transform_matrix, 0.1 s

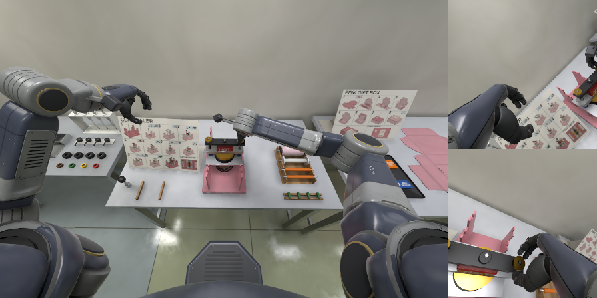R 568 -80 993, 1 4 -100, 95 -32 0, 34, tips 15 22 124, 24 71 125, 6 70 125, -10 41 61, -22 40 55. L 503 270 1193, 25 -7 -97, -93 25 -26, 42, tips 16 -18 124, 24 -75 125, 6 -76 125, -10 -40 66, -21 -39 60. Base. Head 0 52. Camera 109 1 1510, 61 0 -79, 0 -100 0
right matrix: 0.323 0.946 0.013 0.568 0.945 -0.323 0.041 -0.080 0.043 -0.001 -0.999 0.993; gripper: 0.034; thumb: 0.015 0.022 0.124; index: 0.024 0.071 0.125; middle: 0.006 0.070 0.125; ring: -0.010 0.041 0.061; little: -0.022 0.040 0.055
left matrix: -0.257 -0.934 0.250 0.503 -0.966 0.247 -0.070 0.270 0.004 -0.259 -0.966 1.193; gripper: 0.042; thumb: 0.016 -0.018 0.124; index: 0.024 -0.075 0.125; middle: 0.006 -0.076 0.125; ring: -0.010 -0.040 0.066; little: -0.021 -0.039 0.060
base: 0.000 0.000 0.000
head: 0.000 0.908

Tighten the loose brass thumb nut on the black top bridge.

right matrix: -0.098 0.995 -0.006 0.569 0.994 0.098 0.043 -0.081 0.043 -0.002 -0.999 0.994; gripper: 0.033; thumb: 0.015 0.023 0.124; middle: 0.007 0.071 0.126; ring: -0.010 0.041 0.063; little: -0.022 0.040 0.058
left matrix: -0.256 -0.934 0.249 0.503 -0.967 0.247 -0.069 0.270 0.003 -0.259 -0.966 1.193; thumb: 0.015 -0.018 0.124; middle: 0.006 -0.075 0.125
head: -0.003 0.906
